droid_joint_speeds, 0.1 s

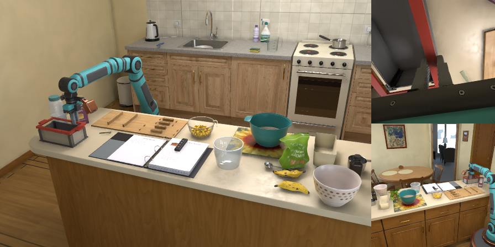R joints 1 15 76 0 88 -97, 815 -14 1005, 0 0 -100, -100 -9 0, 15. Base. Camera 2072 1460 1851, -78 -45 -44, -49 87 -4

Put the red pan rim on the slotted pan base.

[0.00, 0.00, 0.04, 0.00, -0.04, 0.00, 1.00, 0.000, 0.000, 0.00]
